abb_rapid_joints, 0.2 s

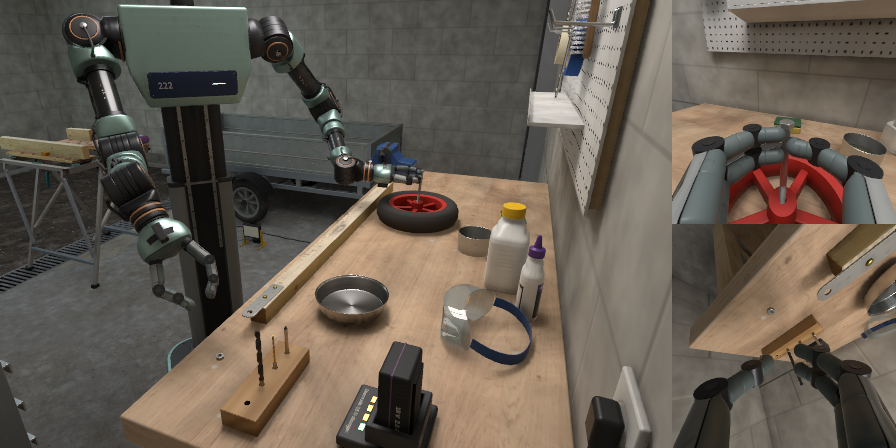R joints 32 -8 66 16 -57 -97, 727 -88 994, 63 36 -69, -20 93 30, 21, tips 0 -20 145, 12 19 146, -12 18 147. L joints -37 39 106 -61 -71 -155, 339 606 1016, 50 86 -7, 87 -50 1, 0, tips 0 11 129, 12 -7 131, -12 -7 130. Torso joints 850. Camera 1409 -112 1390, -86 35 -38, 38 93 0
T_ROB_R: MoveAbsJ [31.6,-7.8,65.8,15.9,-56.7,-97.0], vmax, fine, tool0;
T_ROB_R: g_MoveTo 21.3;
T_ROB_R: Set_thumb [0.0,-19.8,145.5];
T_ROB_R: Set_index [11.5,18.9,146.3];
T_ROB_R: Set_middle [-11.5,18.3,146.6];
T_ROB_L: MoveAbsJ [-37.1,39.3,106.4,-60.6,-71.4,-155.4], vmax, fine, tool0;
T_ROB_L: g_MoveTo 0.5;
T_ROB_L: Set_thumb [0.0,10.7,128.9];
T_ROB_L: Set_index [11.5,-6.9,130.5];
T_ROB_L: Set_middle [-11.5,-6.8,130.3];
Set_torso [850.2];

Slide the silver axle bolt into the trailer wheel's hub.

T_ROB_R: g_MoveTo 20.8;
T_ROB_R: Set_thumb [0.0,-20.3,145.1];
T_ROB_R: Set_index [11.5,19.2,146.2];
T_ROB_R: Set_middle [-11.5,18.6,146.7];
T_ROB_L: MoveAbsJ [-36.0,35.7,104.0,-67.4,-70.7,-153.8], vmax, fine, tool0;
T_ROB_L: g_MoveTo 0.3;
T_ROB_L: Set_thumb [0.0,-3.3,119.0];
T_ROB_L: Set_index [11.5,5.7,121.1];
T_ROB_L: Set_middle [-11.5,5.4,121.8];
